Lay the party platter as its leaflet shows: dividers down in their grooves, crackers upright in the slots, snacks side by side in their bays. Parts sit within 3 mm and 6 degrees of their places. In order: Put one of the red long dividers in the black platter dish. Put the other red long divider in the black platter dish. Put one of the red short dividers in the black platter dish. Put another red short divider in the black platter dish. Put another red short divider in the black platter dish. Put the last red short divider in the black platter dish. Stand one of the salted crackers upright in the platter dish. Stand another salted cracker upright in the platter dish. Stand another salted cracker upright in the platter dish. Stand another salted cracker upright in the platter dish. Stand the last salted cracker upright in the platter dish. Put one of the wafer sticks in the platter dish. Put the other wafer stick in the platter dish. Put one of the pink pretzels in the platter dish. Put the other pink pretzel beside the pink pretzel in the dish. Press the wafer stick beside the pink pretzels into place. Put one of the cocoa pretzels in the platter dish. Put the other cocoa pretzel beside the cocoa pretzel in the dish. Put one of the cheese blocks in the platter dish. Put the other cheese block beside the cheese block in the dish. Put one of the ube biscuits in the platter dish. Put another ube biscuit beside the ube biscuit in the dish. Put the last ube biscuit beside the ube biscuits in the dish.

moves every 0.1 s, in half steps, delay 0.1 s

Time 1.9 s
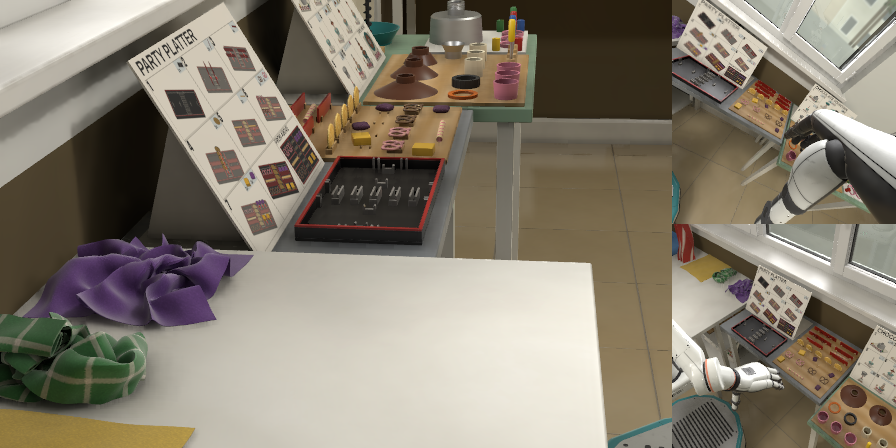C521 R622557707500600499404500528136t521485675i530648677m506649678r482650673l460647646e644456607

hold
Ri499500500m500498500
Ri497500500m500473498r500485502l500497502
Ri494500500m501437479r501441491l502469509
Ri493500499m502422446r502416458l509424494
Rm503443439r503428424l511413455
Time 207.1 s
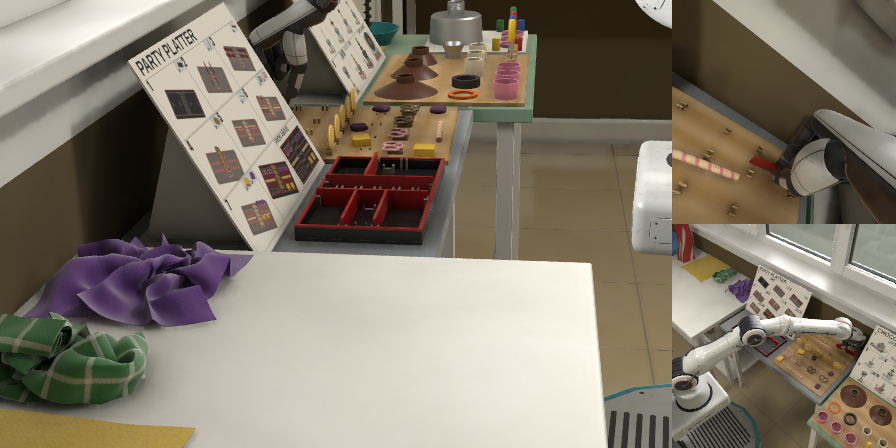C521 R469625741501600499403501524000t521552677i524571678m509562596r486557586l470557577e577536672

R503484499m500500496r500501496l500501497
R506480499i501493497m500501496r500501497l500501497
R507478497
R504484498m500502498r499502498l500501498
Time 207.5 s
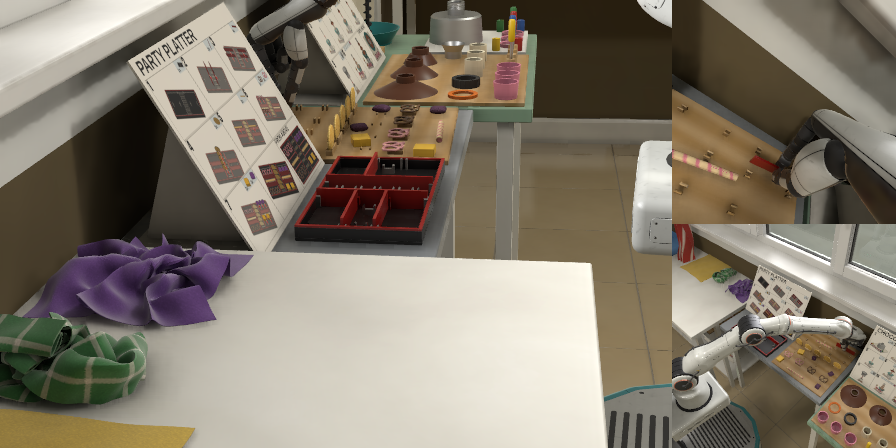C521 R469623741501600499403501524000t521552677i524571678m509562591r486558581l469559574e577535672

hold
hold
Rm500500499r500502499
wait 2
R501496498
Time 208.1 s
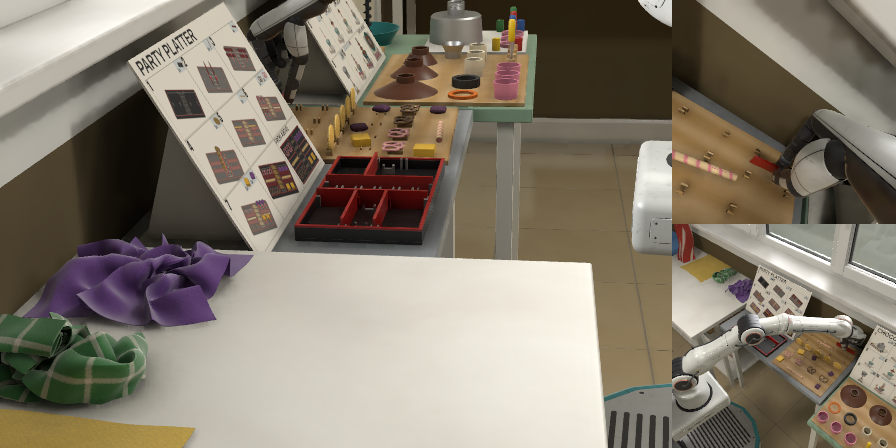C521 R469621741501600499403501524000t521552677i524571678m509564589r486561579l469560572e578534672

Re500508500
Re501516498
Re504522498
Re504526498
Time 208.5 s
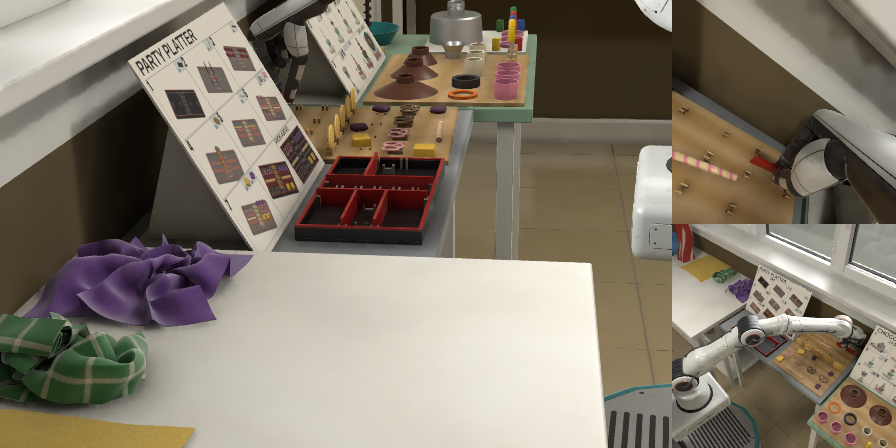C521 R469621741501600499403501524000t521552677i524571678m509564589r486561579l469560572e578535671

Re504528498
Re502530497
Re501526498
R503498499e500520500
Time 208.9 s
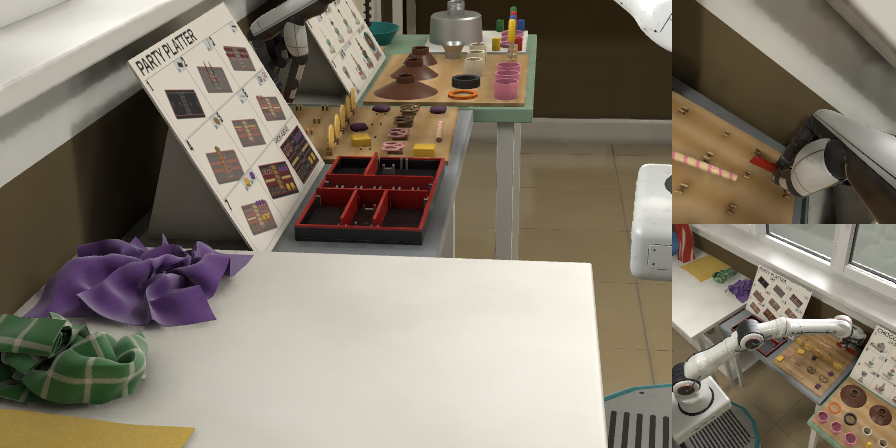C521 R469621741500600500403500524000t521552677i524571678m509564589r486561579l469560572e579541671

R503500499e500514500
hold
hold
hold
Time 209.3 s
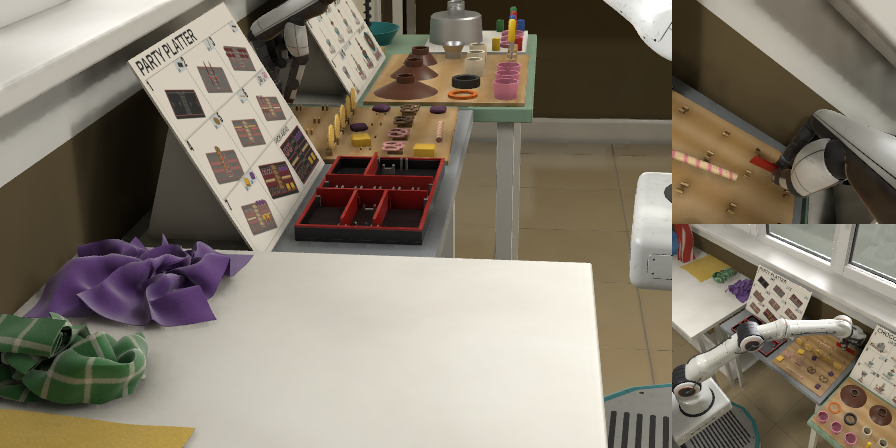C521 R469621741501600499403501524000t521552677i524571678m509564589r486561579l469560572e579543670

hold
R501498498
R501496498
R501490498
R503476495t503517495i501494498
R506454490
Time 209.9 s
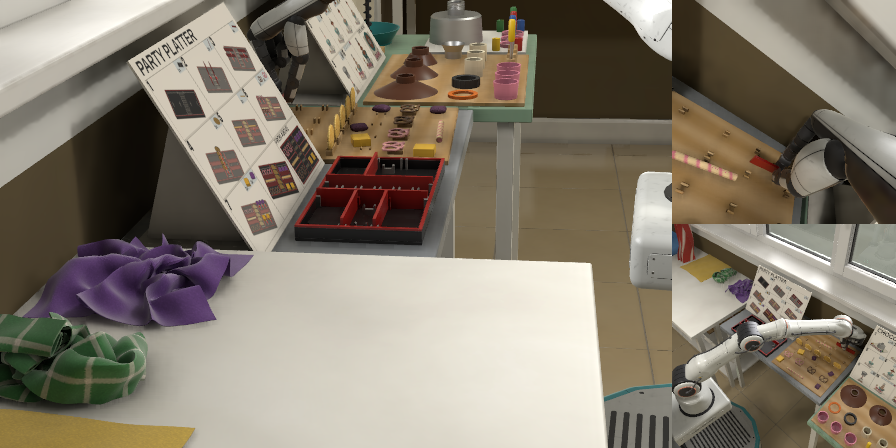C521 R469621741501600499403501524000t521552677i524571678m509564589r486561579l469560572e579543670

R520442477
R540444457500502500500
R556458439
R565476428500502500500
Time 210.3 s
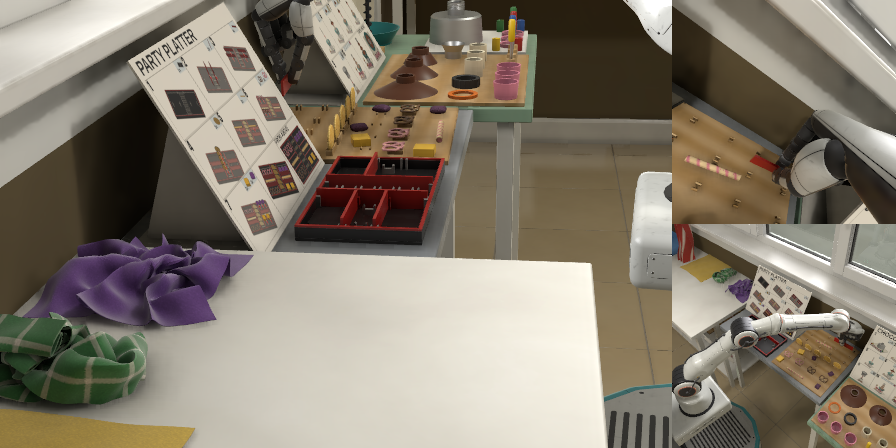C521 R474611736500600500403500524000t522553677i524572678m509564589r486561579l469560572e584534665

R570492421
R570498417499502497500
R565500414499502497500
R560500410
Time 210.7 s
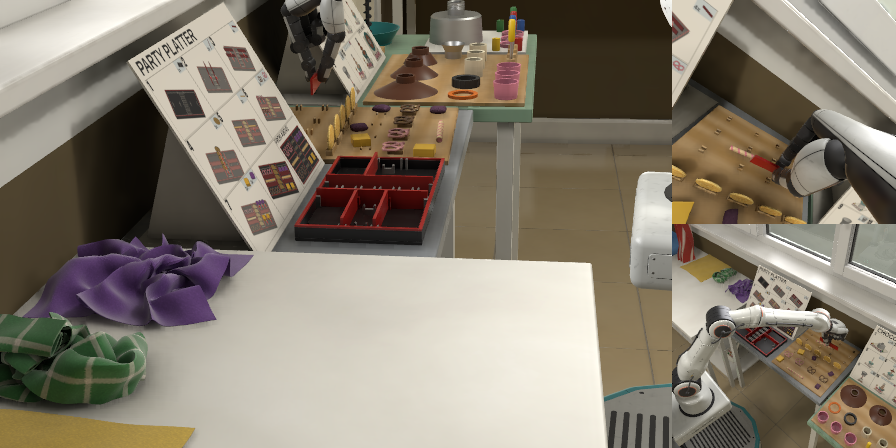C521 R488608720499600501403499526000t522553677i524572678m509564589r486561579l469560572e598516652

R555500407498502499500
R551498407
R546498403
R540500402499502497500
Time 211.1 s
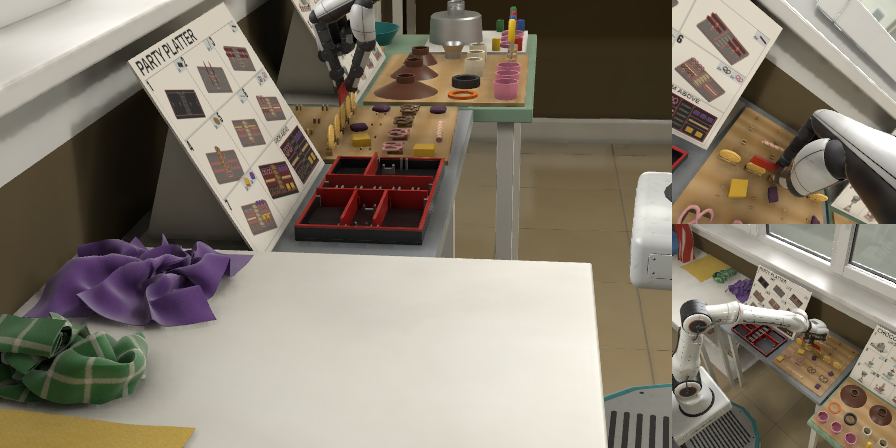C521 R500608700498600501404498528000t522553677i524572678m509564589r486561579l469560572e612507638

R536500400
R533500397
R530498398497502498500
R529498400
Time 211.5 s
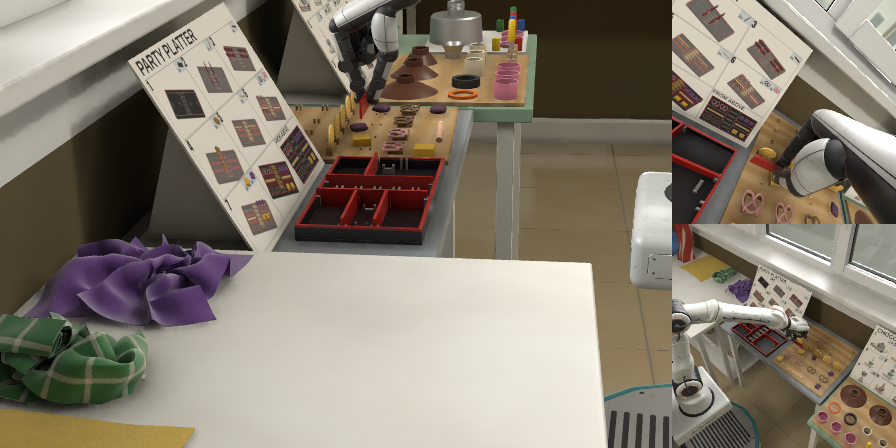C521 R508608678499600502404498529000t522553677i524572678m509564589r486561579l469560572e625503626

R529502400
R528510401499500497500
R526522412498502499500
R523538431
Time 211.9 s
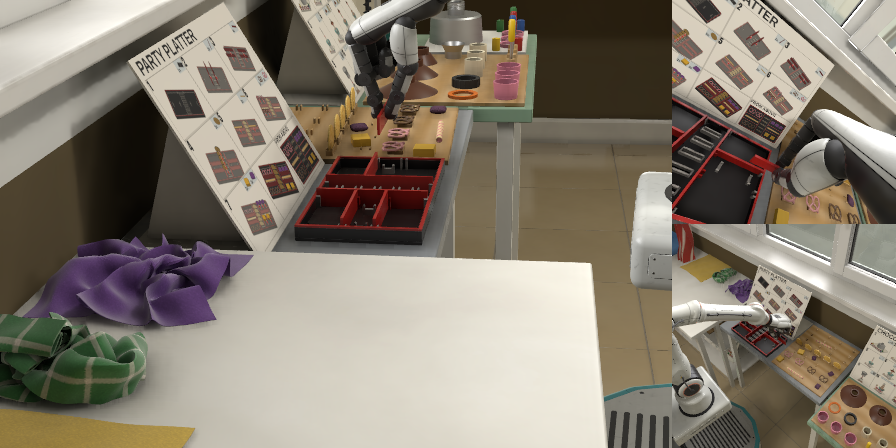C521 R514609657499600502405499531000t522553677i524572678m509564589r486561579l469560572e637502620

R518546450
R511540469
R506526483498500499500
R504512493
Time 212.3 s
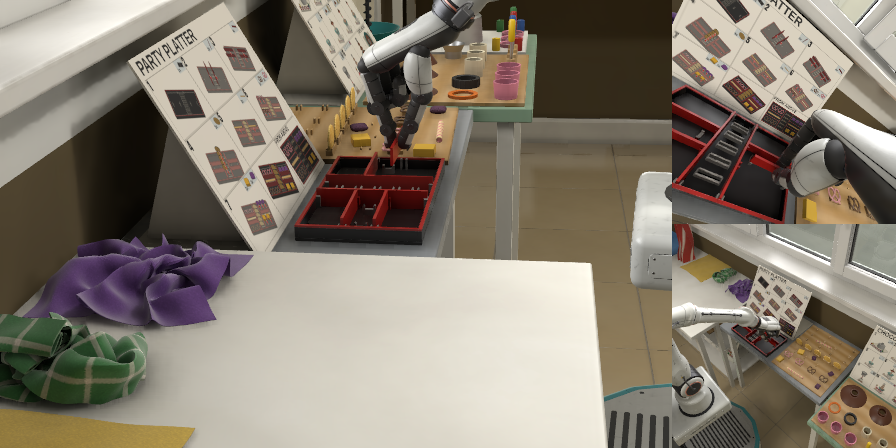C521 R518616646499600502405499531000t522553677i524572678m509564589r486561579l469560572e639502620

hold
hold
hold
hold
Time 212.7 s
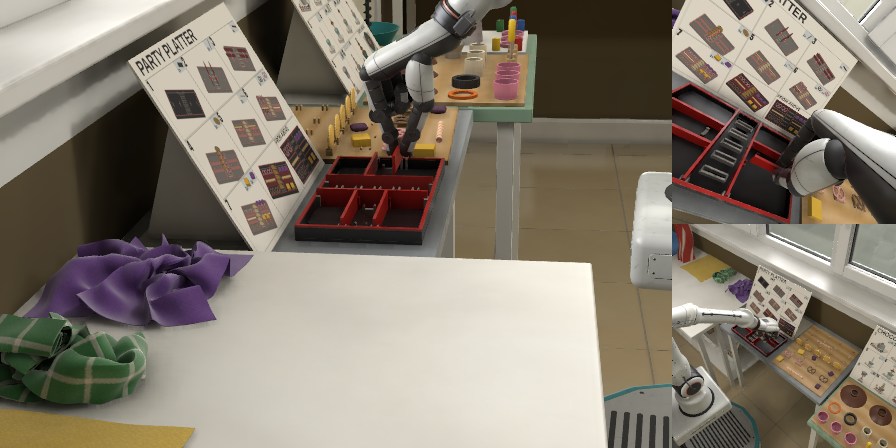C521 R518619644499600501405499532000t522553677i524572678m509564589r486561579l469560572e639502620

hold
hold
R501500503
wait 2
R500500500
hold
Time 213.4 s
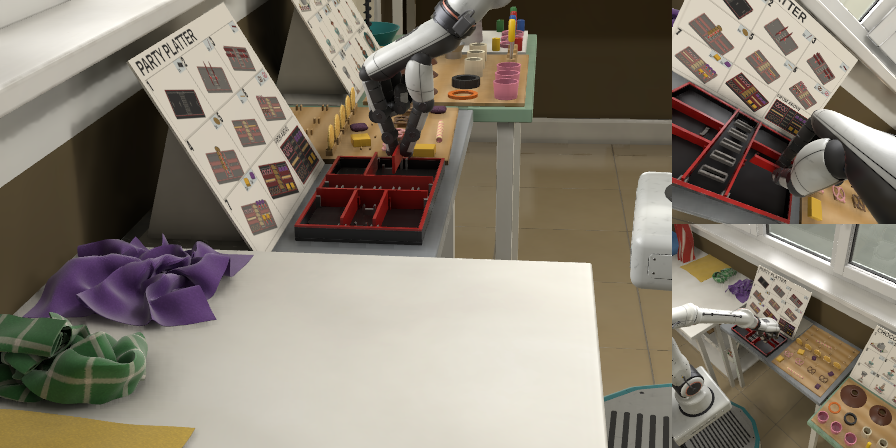C521 R518619645500600501405499532000t522553677i524572678m509564589r486561579l469560572e639502620

hold
R502502497502500501500
R503506492502498504500
R501506491502498504500
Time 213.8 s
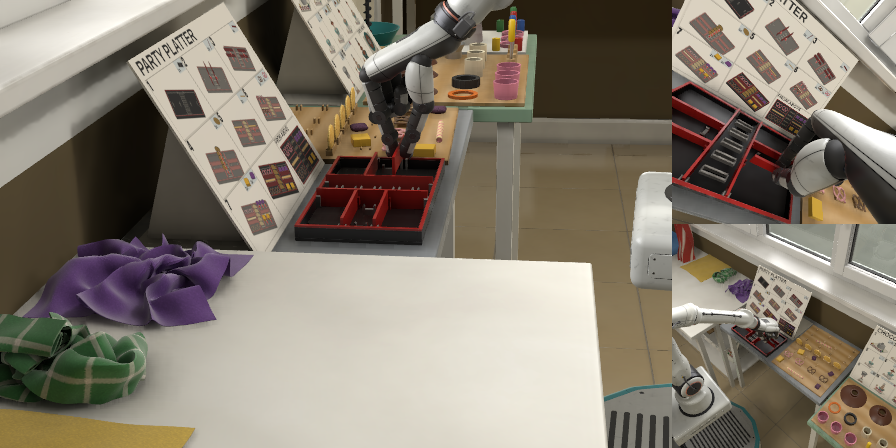C521 R518620644499600502405498531000t522553677i524572678m509564589r486561579l469560572e638502620

R500506493
R500504493
R499502494
R499502497
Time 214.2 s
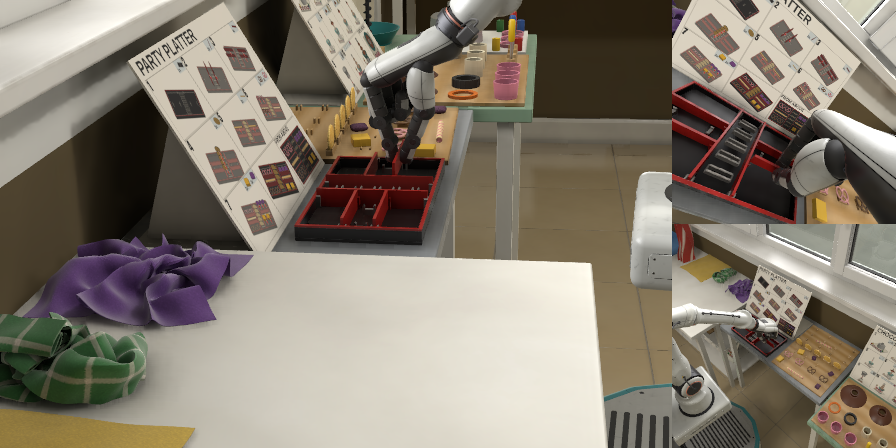C521 R518621643498600503405497531000t522553677i524572678m509564589r486561579l469560572e638502620

R501504498
R503508499
R502510501
R502508501
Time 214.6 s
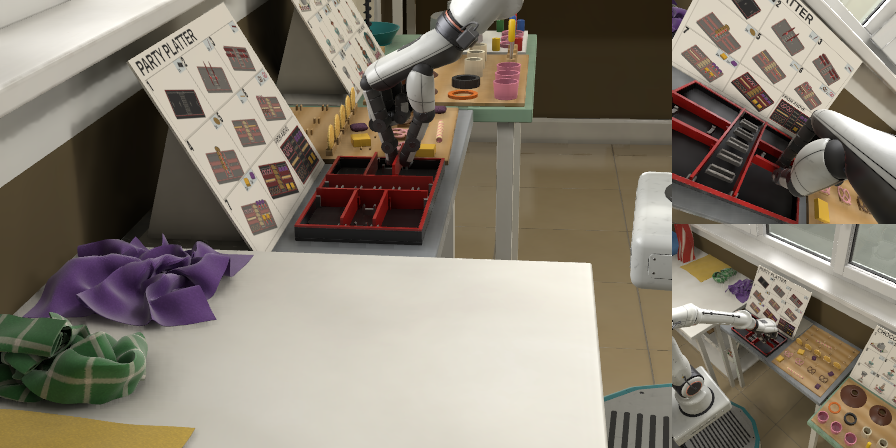C521 R518622642498600503405497531000t521553677i524572678m509564589r486561579l469560572e638502620

hold
hold
R501506503
R501512503
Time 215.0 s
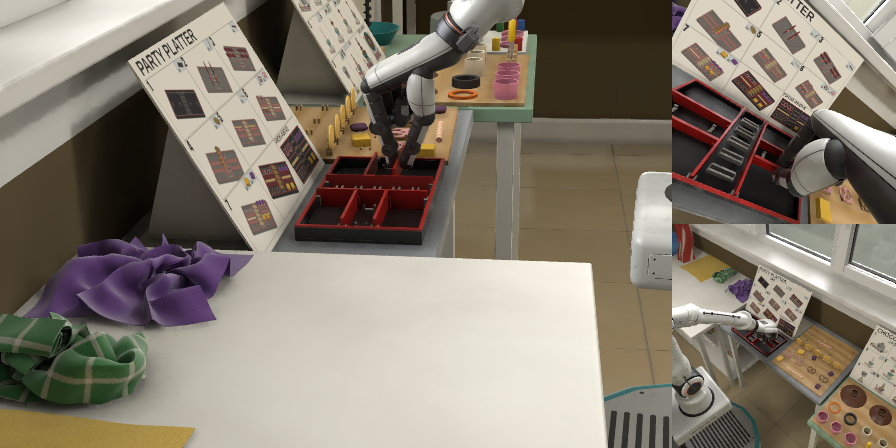C521 R518623642498600503405497531000t521553677i524572678m509564589r486561579l469560572e637502620

R502514501
R502510501
R502506501
hold
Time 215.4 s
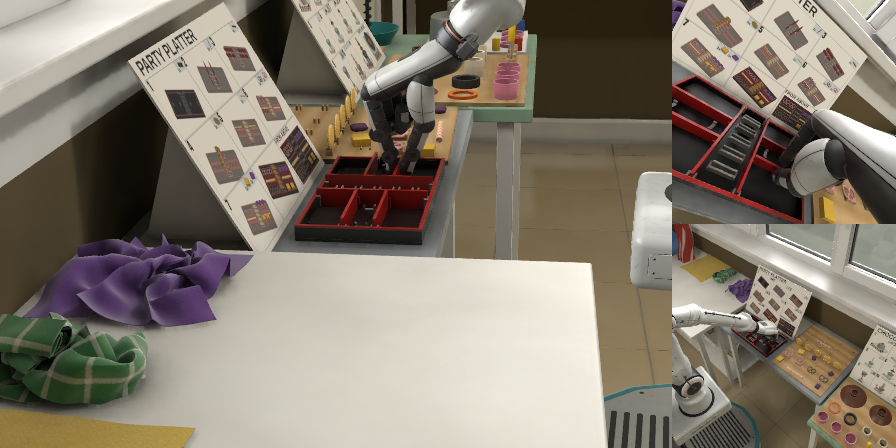C521 R518626643498600503405497531000t522553677i524572678m509564589r486561579l469560572e635502621

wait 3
Rt501508497i500497499
Rt499500500i500501500
Rt500499500
Rt500499500i499502501
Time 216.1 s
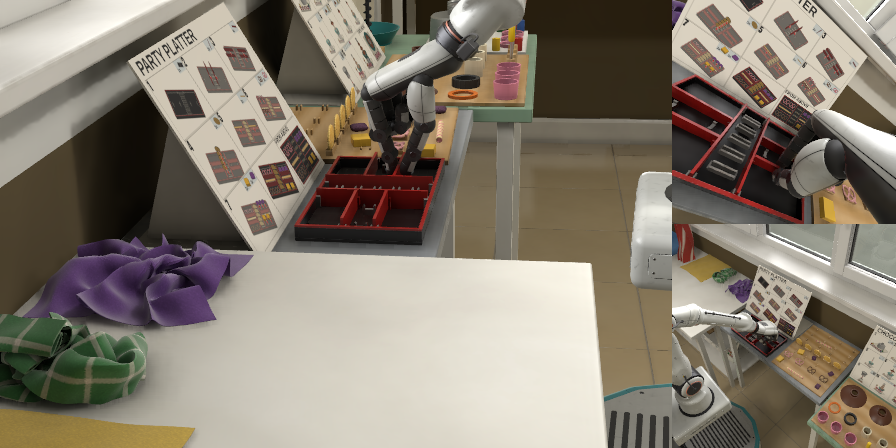C521 R518626643498600503405497531000t521552677i524572678m509564589r486561579l469560572e635502621

Rt500499499i499504501
Rt500498499i499505501
Rt501493499i498519502m500499506r500498505l501497503
Rt501492500i498521500m500499508l500498504
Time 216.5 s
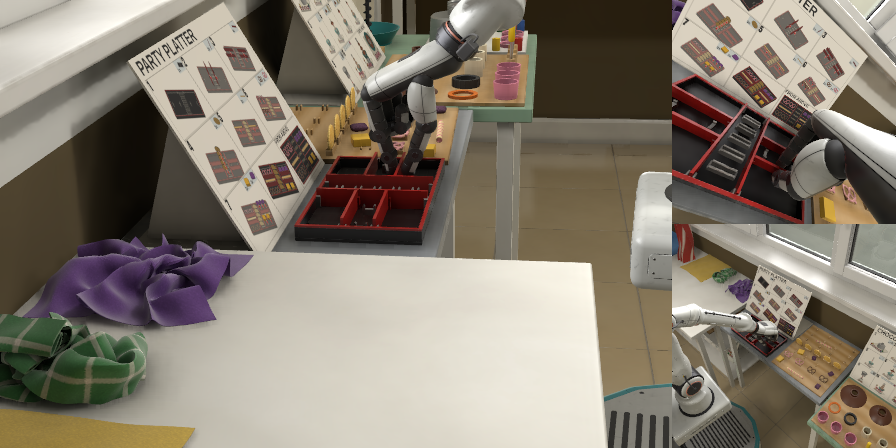C521 R518626643498600503405497531000t521549677i524573678m509564589r486561579l469560572e635502621

Rt500496500i498518500m500499507r500497510l501497508
Rt500501500i500502498l501499505
R499488502t500504500i500495499m500498506r500500505l501499503
R498468503t500504500i500494499m500498506r500500503l500500502
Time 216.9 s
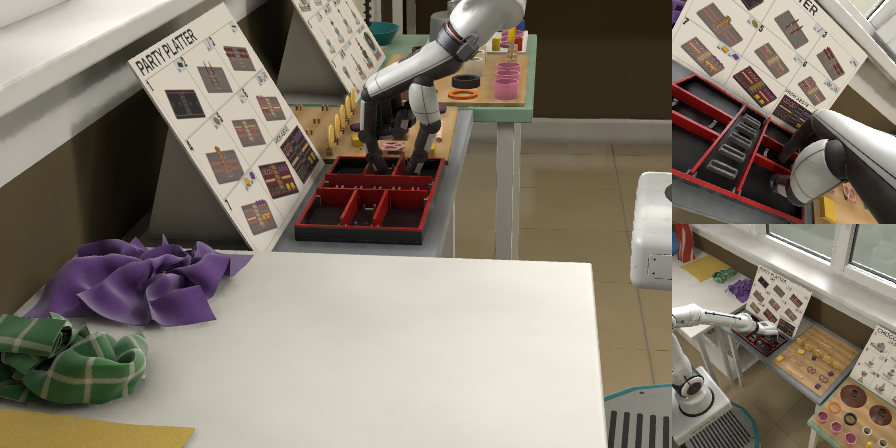C521 R518626643498600503405497531012t521543677i522591679m509563597r486558589l469556580e635502621

R494460517r500500503l500500502
R485468542498496499500m500500503l500500502
R475478560498494499500m500501503r500499502l501500502
R469480570498492499500l501500502
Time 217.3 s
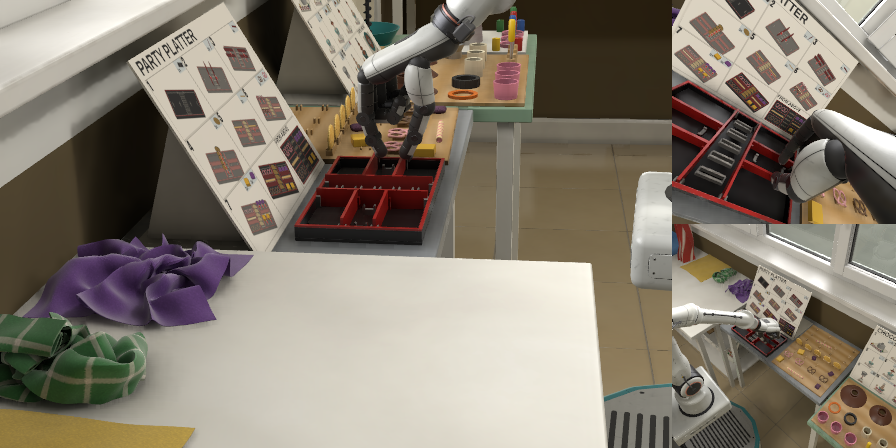C521 R516620647498600502405497530005t522547677i522586678m509560603r486558592l469556582e636502620

R467480574501490498500
R459482578501490498500l500499502
R451484580501490498500
R443484577500490500500
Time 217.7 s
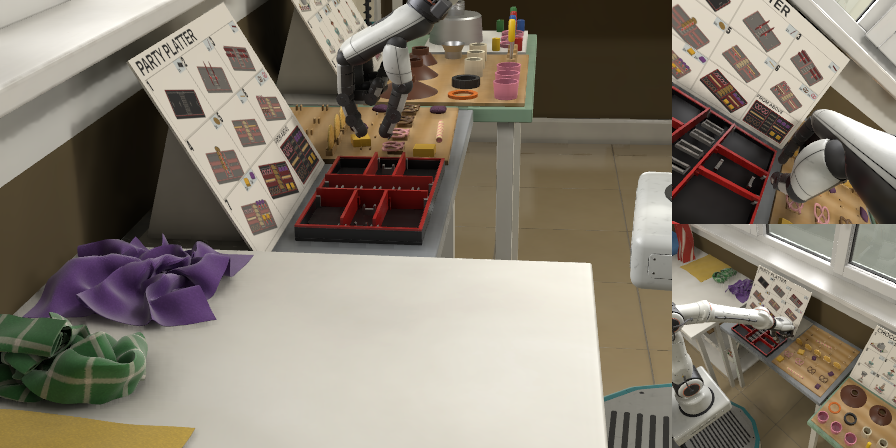C521 R508616662499600501403499523005t522547677i522586678m509561605r486557594l470556584e626503624

R436488570500490500500
R443494559500494500500
R458502547500496500500
R478504531
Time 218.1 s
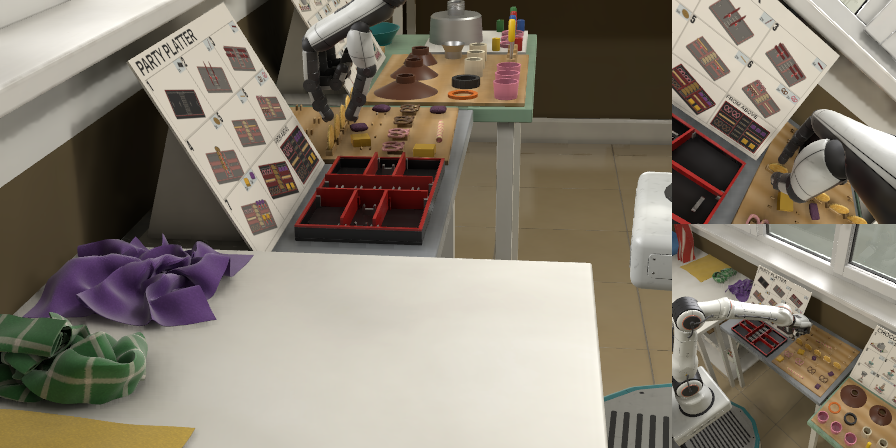C521 R495614678501600499401502516005t522547677i522586678m509561605r486557594l469555585e611506633

R492502512
hold
hold
hold
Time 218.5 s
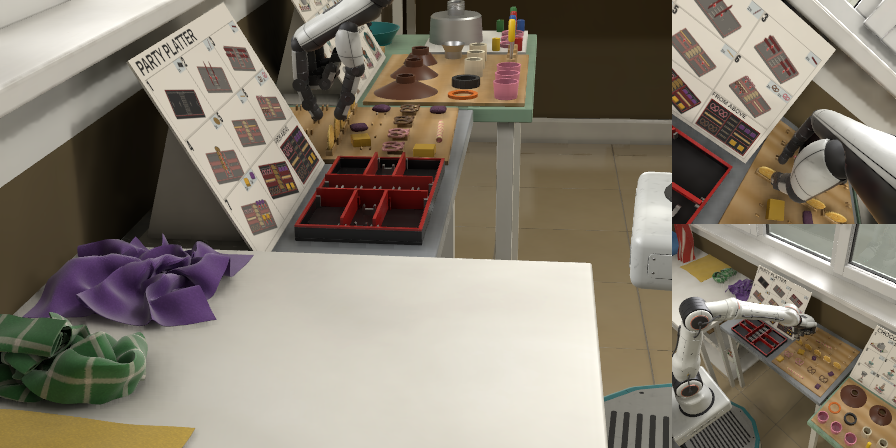C521 R492614682501600499401501515005t522547677i522586678m509561605r486557594l469555585e608508636

hold
hold
hold
R502496497
hold
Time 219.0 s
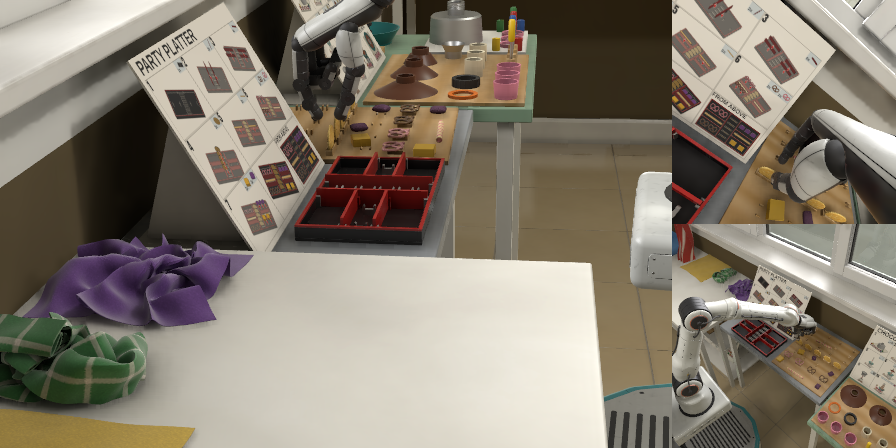C521 R492614682501600499401501515005t522547677i522586678m509561605r486557594l469555585e608508636

hold
hold
R504514498t500502500
R504526493t500506499i501495499m499500498r500501498l501501498
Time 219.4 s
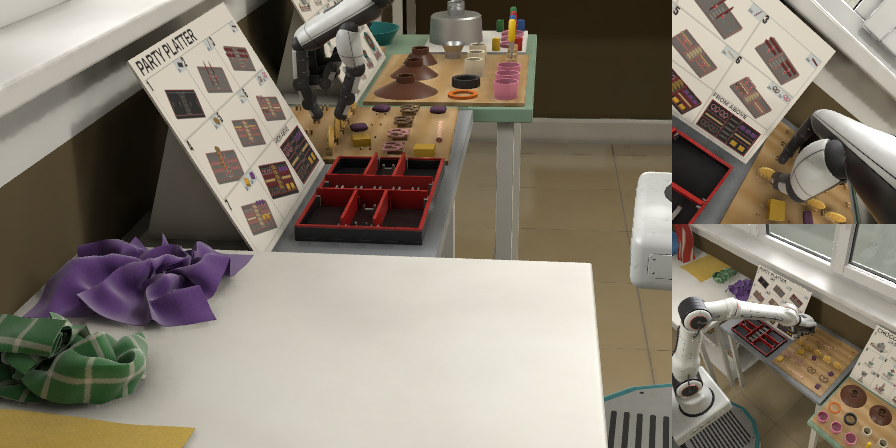C521 R492614681501600500401501515005t522547677i522586678m509561605r486557594l469555585e608508636

R503528495t500502500i500499500m499500500r500501500l501500500
R501520498t500499500r500500501
R503512499
hold
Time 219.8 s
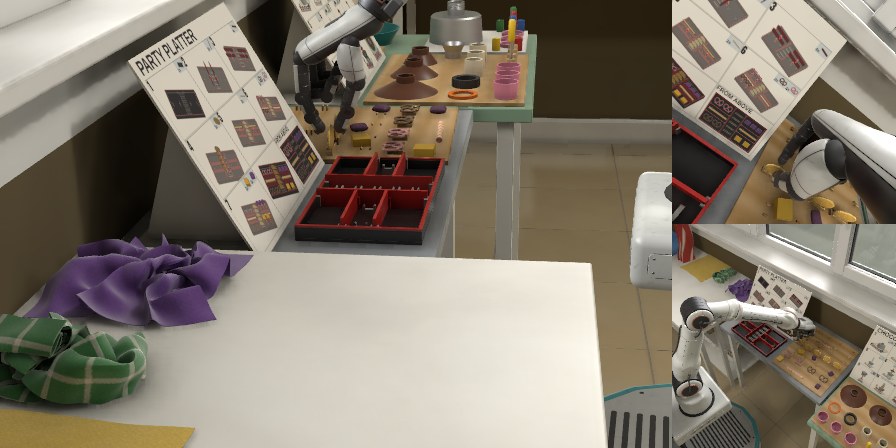C521 R492620681501600499401501515002t522549676i522584678m509561605r486557594l470555585e606509636

hold
Rt500502500i500499500
Rt500504500i500497500
Rt500504500
Rt500504500i500497500
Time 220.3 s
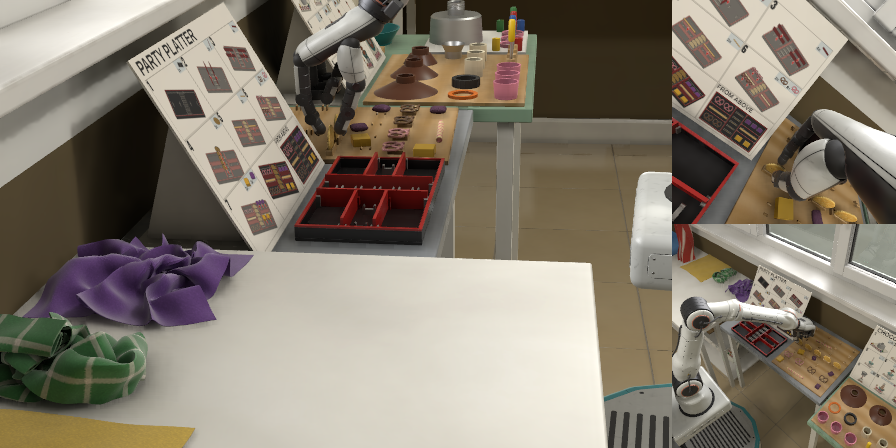C521 R492620681501600499401501515000t522551676i523583678m509561605r486557594l470555585e606509637

Rt499504500i500497500
Ri500497500
Rt500504500i501496500
Rt500504500i500496500
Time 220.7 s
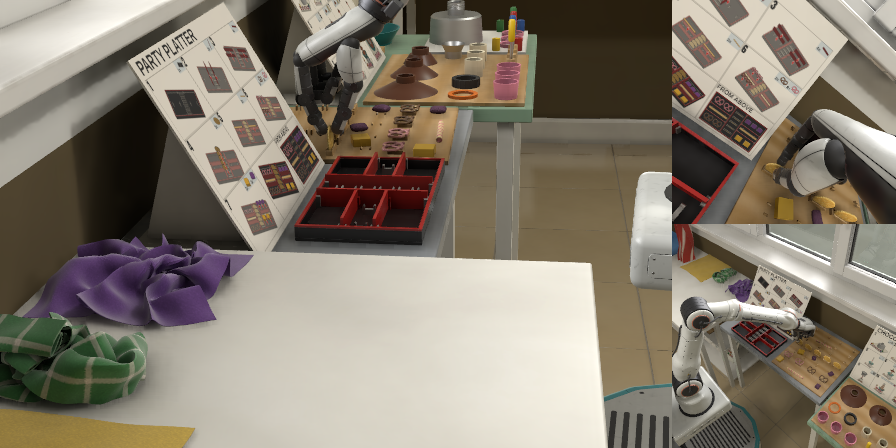C521 R492620681501600499401501515000t521555677i523579678m508561605r486557594l470555585e606509637

Rt501500500i500501500
Rt501504498i501496498m500500499r500500499l500500499
Rt501508497i501492497m501500496r500500496l500500496
Rt501510496i502490496m501500495l501500496
